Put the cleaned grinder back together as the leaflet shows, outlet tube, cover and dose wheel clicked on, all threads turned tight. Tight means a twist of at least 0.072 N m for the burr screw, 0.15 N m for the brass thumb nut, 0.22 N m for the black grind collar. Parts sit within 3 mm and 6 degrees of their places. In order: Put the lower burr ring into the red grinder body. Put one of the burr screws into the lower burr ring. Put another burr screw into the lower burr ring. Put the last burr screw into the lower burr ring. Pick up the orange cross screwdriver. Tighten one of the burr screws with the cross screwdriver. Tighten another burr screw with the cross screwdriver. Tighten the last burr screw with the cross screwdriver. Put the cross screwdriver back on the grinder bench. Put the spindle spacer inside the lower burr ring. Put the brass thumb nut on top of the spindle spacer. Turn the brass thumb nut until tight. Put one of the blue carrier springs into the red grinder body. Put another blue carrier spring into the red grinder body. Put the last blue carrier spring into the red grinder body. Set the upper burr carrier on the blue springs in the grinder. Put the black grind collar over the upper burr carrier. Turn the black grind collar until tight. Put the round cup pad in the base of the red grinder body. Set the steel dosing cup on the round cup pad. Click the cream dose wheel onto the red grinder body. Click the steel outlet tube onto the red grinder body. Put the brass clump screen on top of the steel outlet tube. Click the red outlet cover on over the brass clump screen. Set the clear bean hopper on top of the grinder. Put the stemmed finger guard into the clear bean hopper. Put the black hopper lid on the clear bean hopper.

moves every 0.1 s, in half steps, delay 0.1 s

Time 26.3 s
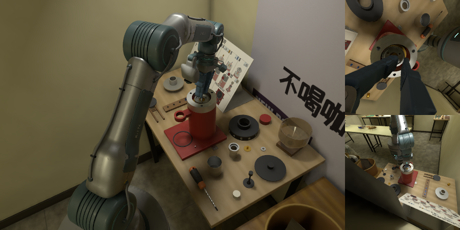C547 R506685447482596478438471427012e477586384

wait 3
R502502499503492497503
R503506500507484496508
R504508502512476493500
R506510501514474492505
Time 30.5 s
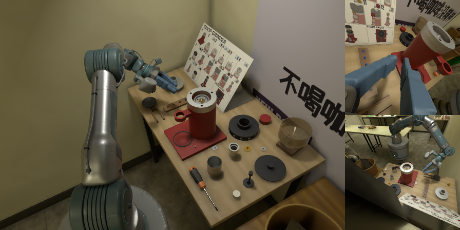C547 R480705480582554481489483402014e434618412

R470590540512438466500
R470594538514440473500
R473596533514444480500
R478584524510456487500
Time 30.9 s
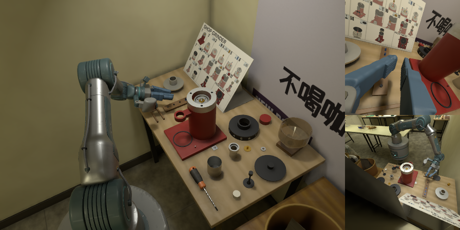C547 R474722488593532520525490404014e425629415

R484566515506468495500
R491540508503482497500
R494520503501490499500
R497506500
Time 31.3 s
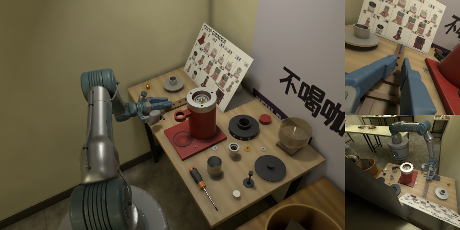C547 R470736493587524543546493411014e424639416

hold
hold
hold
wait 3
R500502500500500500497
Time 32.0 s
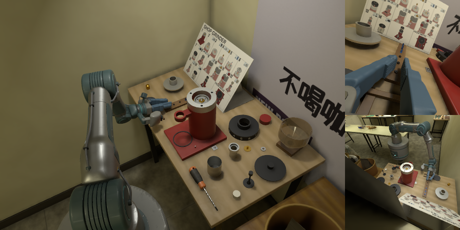C547 R470737493586524544547493412014e424640416

R501506504
R501510504
R500508500
R499508496
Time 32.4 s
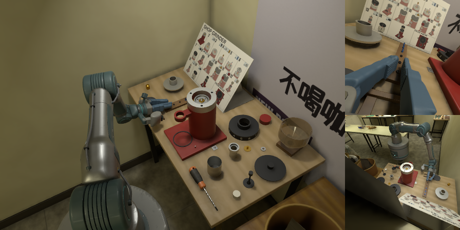C547 R470740494586524544547492412011e424643417

R499504499
hold
hold
R499504496500500500503
R499504496500500500503
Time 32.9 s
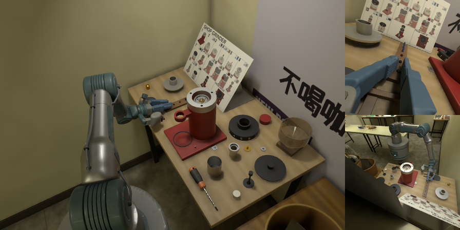C547 R470740494586524544547493412011e424643417

hold
hold
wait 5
R499500499
R497498497
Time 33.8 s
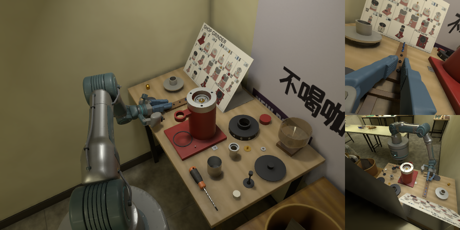C547 R470740494586523544547494412012e424644417

R496498499
R496500499
hold
hold
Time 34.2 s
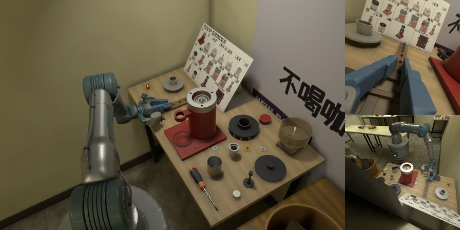C547 R470740494586524544547493412013e424643417

R497500497499500501494
hold
hold
R499500496
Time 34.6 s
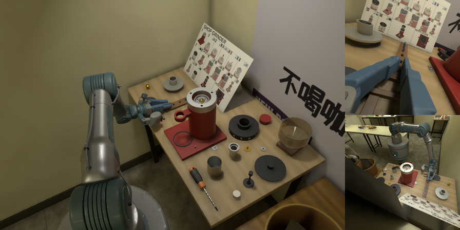C547 R470740494586524544547493412007e423643417

hold
R499500496500500500497
R499500496500500500505
hold
hold
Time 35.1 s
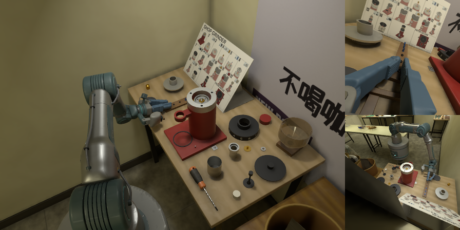C547 R470740494586524544547493412007e423643417

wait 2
R500492497
R500482497
R503462494
R507440490
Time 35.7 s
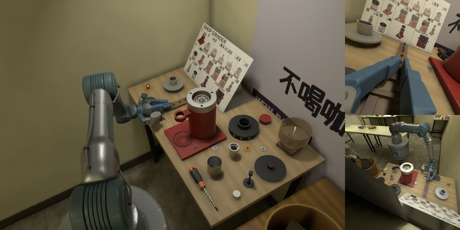C547 R470738494586524544547493412007e424640416

R518408479501502501500
R532382467500504503500
R547366456502506504500
R556364448502508504500
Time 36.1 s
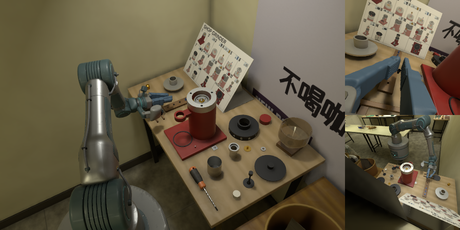C547 R473723491586525544547494412007e426625414

R563370441502508504500
R568376436502510504500
R576384429502510504500
R583394423502510504500
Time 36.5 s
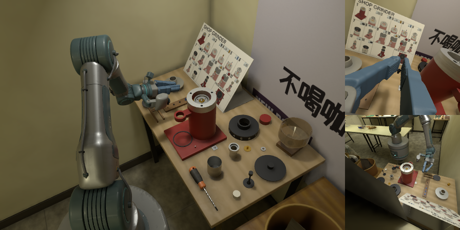C547 R487695479587528540543497410007e436594400

R595416413502508504500
R601440408502506504500
R596476410501506503500
R580504421501506503500
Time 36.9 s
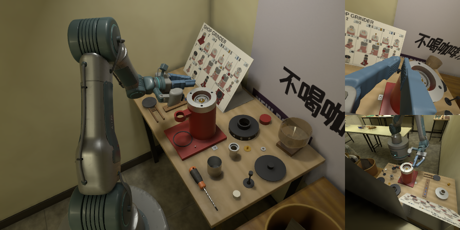C547 R504681464588530538540499408007e445581389

R554526445
R532528468
R513524486
R503516493
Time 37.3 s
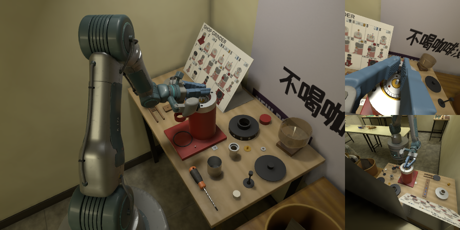C547 R517684453588531536538500407007e453580387

R497506497
hold
hold
hold
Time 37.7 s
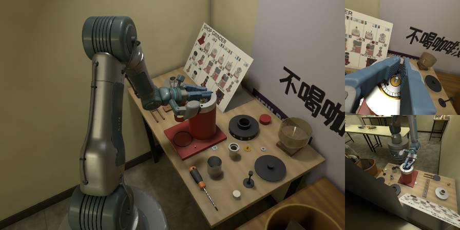C547 R517687452588531535537500407007e453581388

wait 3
R500500500500496500500
R500502504500494500500
R500504504501494498500
R499504502
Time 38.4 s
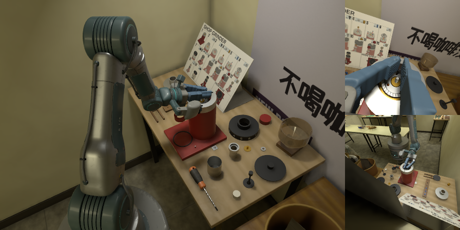C547 R517687453587531538540500408007e454581388

hold
hold
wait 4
R500500496
R498502495
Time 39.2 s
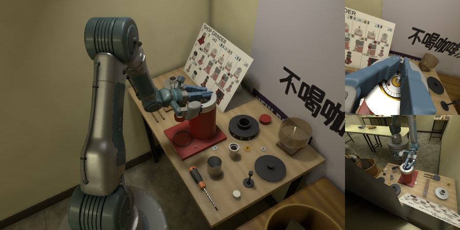C547 R517688454587530538540500409007e454582389

hold
R499500497
R499500497
R499502497
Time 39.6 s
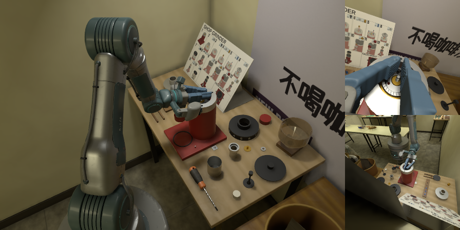C547 R517689453587530538540500409007e454583389

R499500497
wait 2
R499500497500498500510
R499500497500498500504
hold
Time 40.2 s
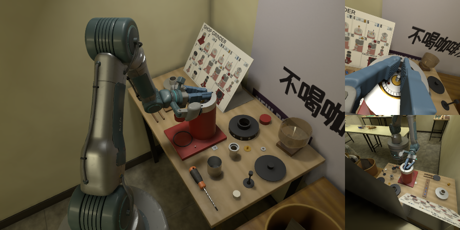C547 R517689453587531539541501409007e454583389

hold
R500496500
R500492500
R500482500
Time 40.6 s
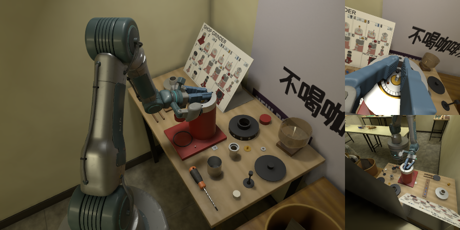C547 R517689453587531539541500409011e454582389

R499470497
R497468497
R497476497
R499488497
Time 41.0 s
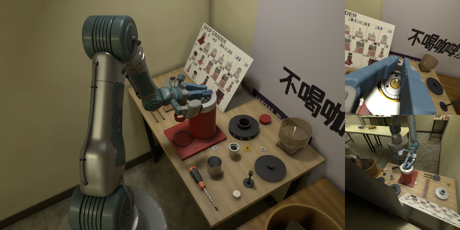C547 R517685453587531539541500409011e454580386

hold
hold
hold
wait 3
R492490488
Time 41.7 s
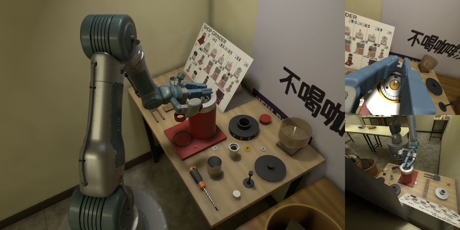C547 R517683453587531539541500409011e454579386

R484482473
R468468445
R456462424
R447462411
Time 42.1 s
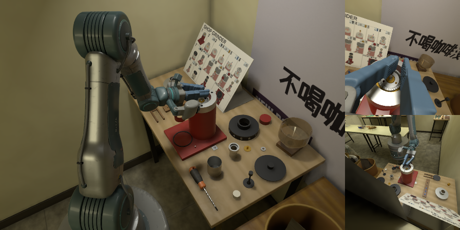C547 R512679444587531539541500409011e450573379

R449470410
R457484425
R469496444
R482502467
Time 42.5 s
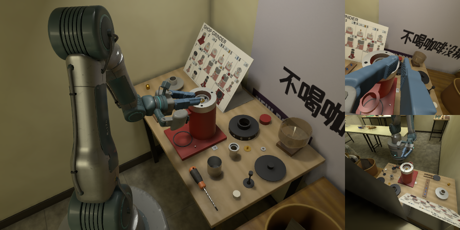C547 R504675430587531540542501409011e446567372

R491502481
R495500491
hold
hold
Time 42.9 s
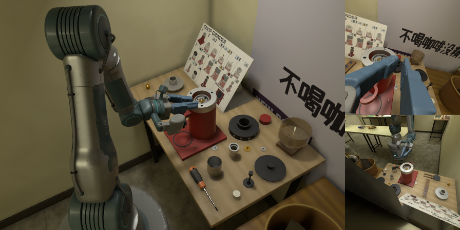C547 R502676427587531539541500409011e444567371

hold
hold
B500504500
B499512500
R498498499 B498522500
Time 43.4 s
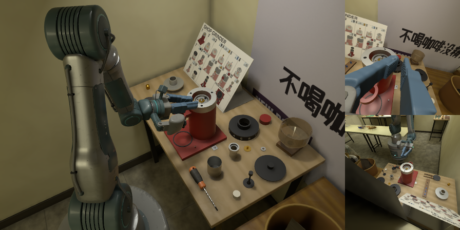C547 R502676429587531539541501409011e444567373

B497531500
B496540500
B496548500
B495555500
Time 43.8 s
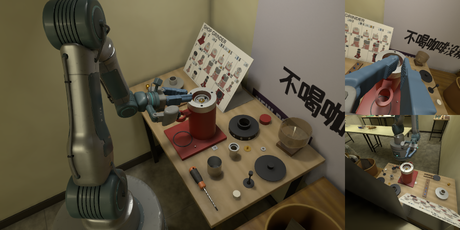C547 R496676440587531539541500409011e439567382

B495561500
B494566500
B494571500
B494574499
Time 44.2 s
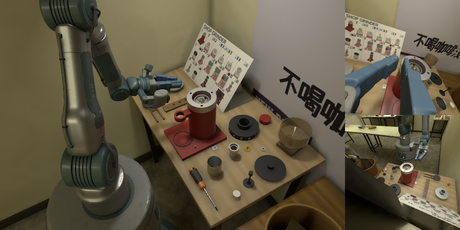C547 R485676466587531539541500409011e427567410

B494576499
B493577500
B493577500
B493575500
